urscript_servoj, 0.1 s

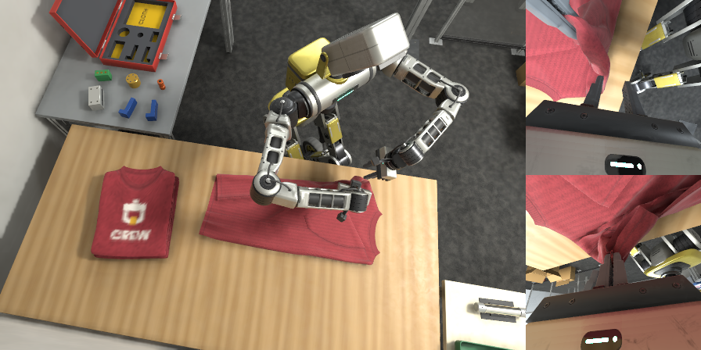R joints 105 51 -109 107 -51 75 98, 365 -141 906, -32 41 -85, -78 -62 0, 3. L joints 89 19 -88 98 -70 78 -50, 350 -40 898, -30 -30 -91, -79 61 5, 35. Torso joints 326. Base. Camera 517 -652 2104, -29 22 -93, 58 82 1
servoj([1.8343, 0.8930, -1.8942, 1.8602, -0.8964, 1.3016, 1.7106]) # right
rq_move(247) # right
servoj([1.5552, 0.3372, -1.5284, 1.7168, -1.2155, 1.3653, -0.8736]) # left
rq_move(174) # left
set_torso([0.326])
set_base([0.000, 0.000, 0.0000])

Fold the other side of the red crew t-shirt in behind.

servoj([1.8789, 0.8921, -1.8955, 1.9047, -0.9260, 1.2985, 1.7851]) # right
rq_move(255) # right
servoj([1.6027, 0.3677, -1.5331, 1.7146, -1.2061, 1.3992, -0.7724]) # left
rq_move(165) # left
